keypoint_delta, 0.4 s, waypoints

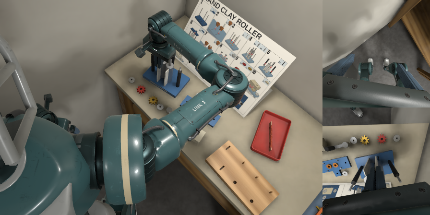R 14 835 601, 0 100 -1, -81 1 59, 3. L -349 959 378, 2 99 17, 99 1 -13, 110. Base. Camera 981, 3 89 45, 100 -3 0

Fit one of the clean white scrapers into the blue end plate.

R497502503505500498497500503 L500500500 B500500500
